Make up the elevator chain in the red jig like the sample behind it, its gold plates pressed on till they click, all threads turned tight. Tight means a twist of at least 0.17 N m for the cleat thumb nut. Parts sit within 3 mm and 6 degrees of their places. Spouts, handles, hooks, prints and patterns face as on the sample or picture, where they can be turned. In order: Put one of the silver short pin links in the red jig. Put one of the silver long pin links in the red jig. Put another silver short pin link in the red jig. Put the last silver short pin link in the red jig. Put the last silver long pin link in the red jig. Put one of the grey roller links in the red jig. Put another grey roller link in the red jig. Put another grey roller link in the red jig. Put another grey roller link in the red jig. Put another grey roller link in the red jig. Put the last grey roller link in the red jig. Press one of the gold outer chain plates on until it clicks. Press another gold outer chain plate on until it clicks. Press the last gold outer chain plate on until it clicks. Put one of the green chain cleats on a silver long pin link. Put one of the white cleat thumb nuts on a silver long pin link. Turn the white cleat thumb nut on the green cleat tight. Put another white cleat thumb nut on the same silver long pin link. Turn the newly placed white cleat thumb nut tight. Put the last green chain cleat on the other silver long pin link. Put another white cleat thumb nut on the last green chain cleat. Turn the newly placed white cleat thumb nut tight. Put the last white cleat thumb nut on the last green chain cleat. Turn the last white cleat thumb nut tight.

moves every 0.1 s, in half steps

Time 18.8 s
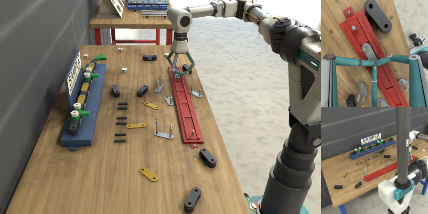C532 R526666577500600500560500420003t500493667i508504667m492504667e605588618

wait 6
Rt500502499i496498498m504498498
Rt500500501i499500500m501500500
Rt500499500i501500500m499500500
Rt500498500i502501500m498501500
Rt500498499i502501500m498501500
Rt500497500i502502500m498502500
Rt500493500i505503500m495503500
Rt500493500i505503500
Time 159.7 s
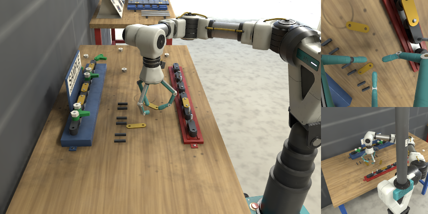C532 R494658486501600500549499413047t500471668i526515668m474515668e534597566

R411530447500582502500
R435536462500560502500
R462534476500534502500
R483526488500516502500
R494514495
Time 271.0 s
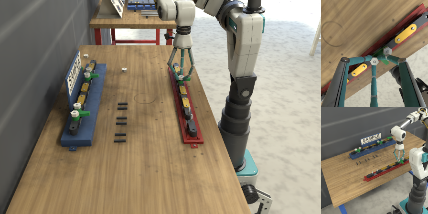C532 R527650552501600500595499531018t500486699i512508699m484507699e497558633

R506498500500640498500e518462502
R506498500500640498500
R506498500500640500500i480489491m523489491
R506498498500616498500
R504498498500572498500
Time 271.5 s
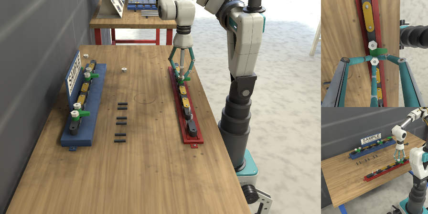C532 R528650552501600499583498444018t500486699i513508699m484507699e501549633

hold
hold
R504498498502502500500
hold
hold
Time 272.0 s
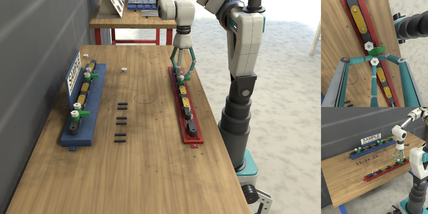C532 R528650552502600499569498427018t500486699i513508699m484508699e501548632

R504498498500496500500t500514496i484491494m517492494
R504498498500488500500t500505498i495497498m506497498
R504498498500474500500t500499500i501500500m499500500
R504498498500456500500t500499500i501501500m499501500
R504498496500424500500t500499500i502501500m499501500e490522506
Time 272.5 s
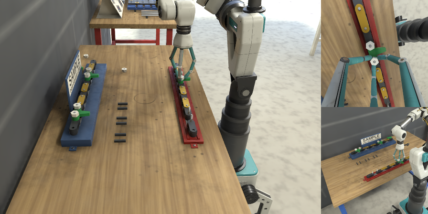C532 R528650552502600499575498434022t500484699i514509699m482508699e501550632

R502498498500396500500t500498500i502501500m499502500
R502498496500378500500t500495500i504502500m497504500
R502498496500370500500t500494500i504502500m498504500
R502500496500368500500t500495499
R502500498500366500500t500498500m501500500e486538502
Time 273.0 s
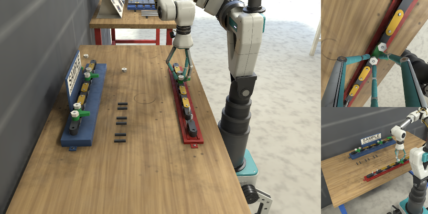C532 R528650552502600501599498514034t500476699i519511699m478512699e497557632

R502498498500366500500t500501500m502499500
R502498498500366502500i501500500
R504498498500366502500t500501500
R502498498500366500500e490532502
R502500498500366500500
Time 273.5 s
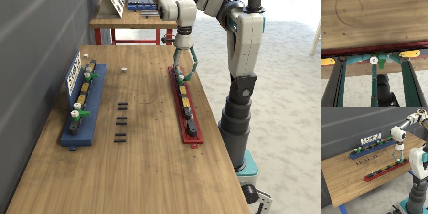C532 R528650552501600502544498590033t500477699i520511699m480511699e495564631

R502498498500366500500
R504498498500366500500e494526504
R504498498500366500500
R504498498500366500500
R502500500500366500500
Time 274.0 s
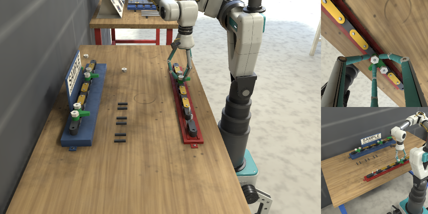C532 R528650552499600502451498587033t500477699i520511699m480511699e493570631

R500500500500366500500e496526512
R502498500500366500500
R502498498500366500500
R502498498500366500500
R502500498500366500500m500501500e498524510
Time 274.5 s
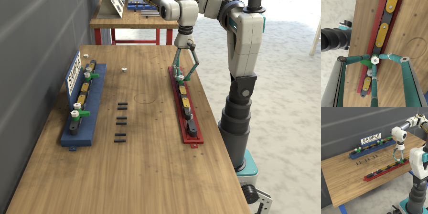C532 R528650552498600500400498509032t500477699i520511699m481511699e492575632

R502498498500366500500
R502498498500366500500
R502498500500366500500
R502498500500366500500
R502498498500374502500e498522512
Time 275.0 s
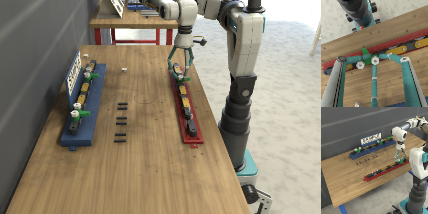C532 R528650552499600498436498423033t500477699i520511699m481511699e491581633

R502498498500410502500
R502498498500450500500
R502500498500482500500
hold
hold
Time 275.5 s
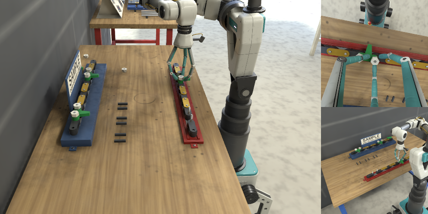C532 R528650552500600498472498404033t500477699i520511699m481511699e491582633

hold
Rt500505500i496498500m504498500
hold
Rt500505500m504498500
Rt500505500i496498500m504497500
Rm500499500
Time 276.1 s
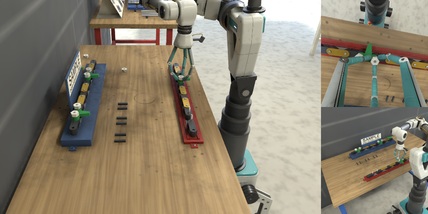C532 R528650552500600498471498404022t500484699i516509699m484510700e491582633

Rt500505500i496498500
Rt500504498i495497498m507496497
Rt500510496i488492495m516491494
R502498498t500512495i485491493m519490493
Ri485491494m517490494
R504498498500524500500i485492494
R504498498500566500500
